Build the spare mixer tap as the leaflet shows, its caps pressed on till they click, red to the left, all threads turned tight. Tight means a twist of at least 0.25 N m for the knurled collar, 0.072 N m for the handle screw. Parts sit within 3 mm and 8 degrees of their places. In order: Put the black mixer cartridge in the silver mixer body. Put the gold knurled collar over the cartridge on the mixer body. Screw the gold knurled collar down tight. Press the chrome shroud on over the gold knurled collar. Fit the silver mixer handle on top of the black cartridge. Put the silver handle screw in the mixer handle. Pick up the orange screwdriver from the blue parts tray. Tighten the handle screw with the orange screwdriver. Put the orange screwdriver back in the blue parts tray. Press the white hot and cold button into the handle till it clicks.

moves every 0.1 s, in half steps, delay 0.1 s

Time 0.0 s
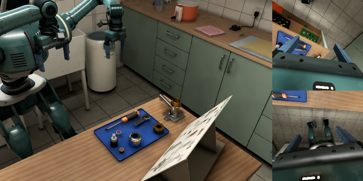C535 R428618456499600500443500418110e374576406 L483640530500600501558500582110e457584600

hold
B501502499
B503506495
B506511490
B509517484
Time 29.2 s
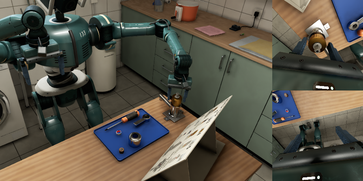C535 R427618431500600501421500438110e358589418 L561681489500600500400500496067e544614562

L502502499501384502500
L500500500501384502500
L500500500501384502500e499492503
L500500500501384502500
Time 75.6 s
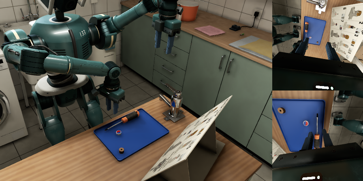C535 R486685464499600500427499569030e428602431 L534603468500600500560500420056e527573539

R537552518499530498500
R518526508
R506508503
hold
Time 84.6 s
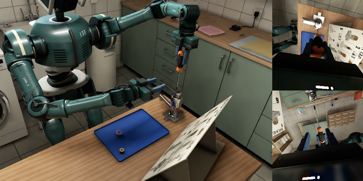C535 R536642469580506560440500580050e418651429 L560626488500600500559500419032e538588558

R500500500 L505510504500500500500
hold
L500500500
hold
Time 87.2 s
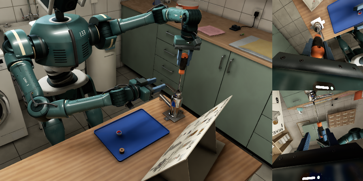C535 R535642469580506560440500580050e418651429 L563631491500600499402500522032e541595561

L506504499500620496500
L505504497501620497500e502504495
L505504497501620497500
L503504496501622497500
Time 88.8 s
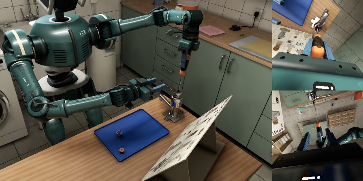C535 R536642469580506560440500580050e418652429 L564631489500600500552500585032e541597558

L501496506503404501500
L500498504503388501500
L500498504501384502500e497488506
L497498504501384502500
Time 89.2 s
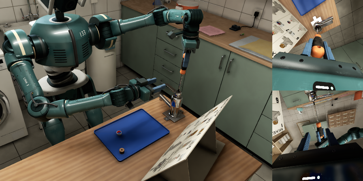C535 R536642469580506560440500580050e418651429 L564630490500600500485500599032e541596559

L496500505501384502500
L495500503501384502500
L496500502501384502500
L496500500501384502500e496490505
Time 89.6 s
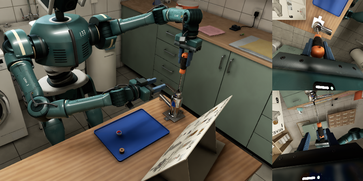C535 R536642469580506560440500580050e418651429 L563630491500600500416500554032e541595560

L496500500501382502500
L495498498501384502500
L495498498501384502500
L495500498501384502500
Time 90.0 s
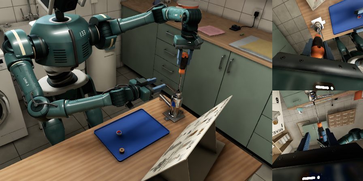C535 R536642469580506560440500580050e418652429 L562630491500600500404500471032e540594560

L496500497501384502500e496490502
L498500496501384502500
L497498495501384502500
L499500494501384502500e495488496
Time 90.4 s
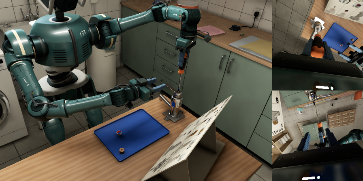C535 R536642469580506560440500580050e418651429 L562630490500600500458500409032e540592560

L500498496501384502500
L500498496501384502500
L502500495501384502500
L504504495501382502500e495488496
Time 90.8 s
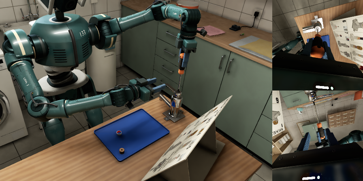C535 R536642469580506560440500580050e418651429 L562630489500600500541500409032e539590559

L504508498501398502500
L500506500500480500500
L499504503499566498500
L498502505499610498500
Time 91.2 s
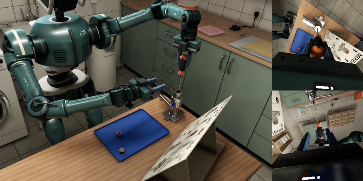C535 R535642469580506560440500580050e418651429 L562631489500600500573500431032e539590559

L498502505499620498500e503508505
L498502505501620497500
L500502504501618497500
L503502505499618498500
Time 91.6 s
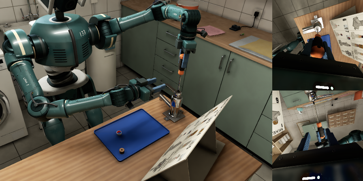C535 R535642469580506560440500580050e418651429 L561631489500600500495500400032e540592560

L504502507499620498500e503508505
L503502505498620496500e502506504
L505502504500620496500
L506502503501620497500
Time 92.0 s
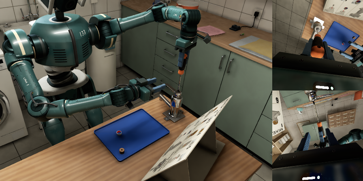C535 R535642469580506560440500580050e418652429 L562631491500600499420500440032e540594561

L506502503501620497500
L505502502500618496500e502504499
L505502502500620496500
L506502499501620497500
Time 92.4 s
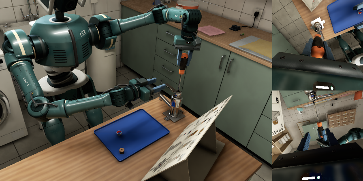C535 R535642469580506560440500580050e418651429 L563631491500600500403500523032e541595561

L506502499501620497500
L505502497501620497500e500502496
L504502498501620497500
L503502496501618497500
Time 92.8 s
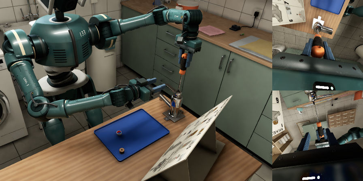C535 R535642469580506560440500580050e418651429 L564631490500600500456500590032e541597559

L503502496501620497500
L500502496501620497500e501502493
L500502496501610497500
L499502498501572497500
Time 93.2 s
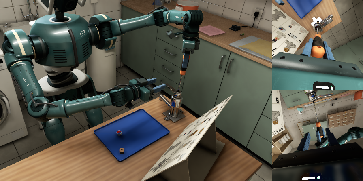C535 R536642469580506560440500580050e418651429 L564631489500600499540501592032e542598558

hold
hold
L501502502502500499500
hold
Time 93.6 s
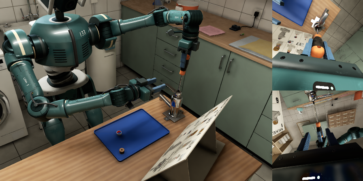C535 R535642469580506560440500580050e418651429 L564631489500600499558501581032e542598558

L501502502502498499500
L501498502502486499500
L502494504503468501500
L502494504503434501500
L500496504503402501500e496490502
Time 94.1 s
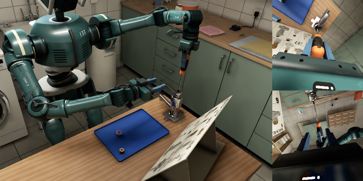C535 R536642469580506560440500580050e418651429 L564631489500600500544500590032e542598558

L500498504501386502500
L500498504501384502500
L497500504501386502500
L495500503501384502500e497488506
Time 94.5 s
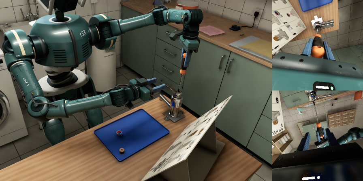C535 R536642469580506560440500580050e418652429 L564630490500600501464500593032e541596559

L495500503499382503500
L496498502499382503500
L496500502501384502500
L496498500501384502500
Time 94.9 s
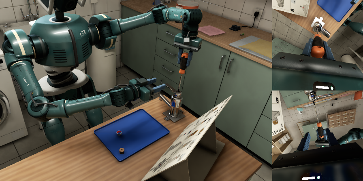C535 R536642469580506560440500580050e418651429 L563630491500600500406500534032e541595560

L495498498501382502500e496490502
L495500498501384502500
L495500498501384502500
L496500497501384502500
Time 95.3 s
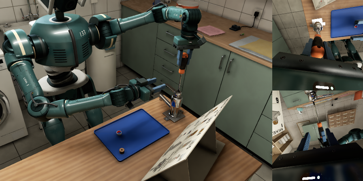C535 R536642469580506560440500580050e418651429 L562630491500600500412500452032e540593561

L498500496501384502500e495486498
L497500495502384504500
L499498494501384502500
L500500496501384502500
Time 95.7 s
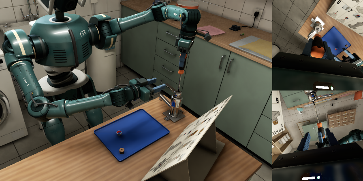C535 R536642469580506560440500580050e418651429 L561630490500600500479500402032e539591560

L502500495501384502500
L502500495501384502500e495488496
L503502496501382502500
L504506498501400502500
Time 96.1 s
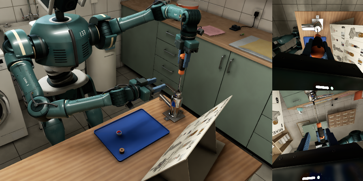C535 R536642469580506560440500580050e418651429 L562631489500600500559500420032e539589559

L502506499501478502500
L499504503499566498500e501502502
L497502504499612498500
L498502505498620496500
